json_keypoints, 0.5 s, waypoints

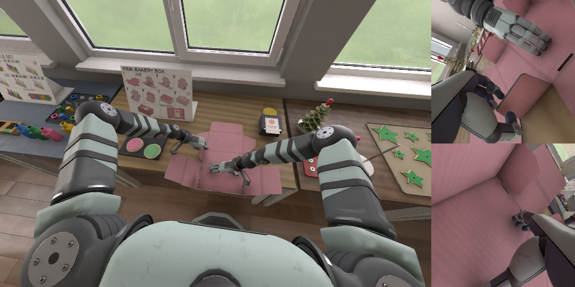R 389 -2 -1, 2 2 -100, -1 100 2, 81, tips 13 -31 89, 18 110 90, 3 109 92, -11 111 88. L 496 131 49, 15 -14 -98, 0 99 -14, 14, tips 14 -20 91, 14 -57 92, 5 -36 62, -8 -34 55. Base. Head 7 58. Camera 120 9 731, 52 7 -85, 12 -99 0
{"right": {"points": [386.4, -4.7, 118.8, 389.9, -52.5, -2.2, 388.5, 48.1, -0.2], "thumb": [12.9, -30.7, 88.7], "index": [17.8, 110.3, 89.8], "middle": [3.5, 109.2, 91.7], "ring": [-10.6, 111.1, 87.8]}, "left": {"points": [478.7, 147.2, 166.3, 496.1, 147.6, 46.4, 496.2, 114.0, 51.1], "thumb": [13.8, -20.3, 90.8], "index": [14.3, -57.5, 91.9], "middle": [4.8, -36.2, 62.4], "ring": [-8.3, -33.7, 55.1]}, "base": [0.0, 0.0, 0.000], "head": [0.125, 1.013]}

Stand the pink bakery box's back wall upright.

{"right": {"points": [385.7, -4.1, 108.3, 388.1, -58.5, -9.9, 387.1, 42.0, -13.4], "thumb": [11.1, -31.1, 88.8], "index": [17.6, 110.3, 89.7], "middle": [2.5, 97.3, 98.2], "ring": [-10.7, 111.1, 87.6]}, "left": {"points": [479.5, 147.5, 165.8, 496.7, 142.9, 46.5, 496.8, 119.1, 49.9], "thumb": [14.7, -26.0, 90.8], "index": [15.3, -47.8, 92.0], "middle": [4.7, -36.0, 62.6], "ring": [-8.3, -33.9, 55.0]}, "base": [0.3, 0.2, 0.001], "head": [0.121, 1.005]}
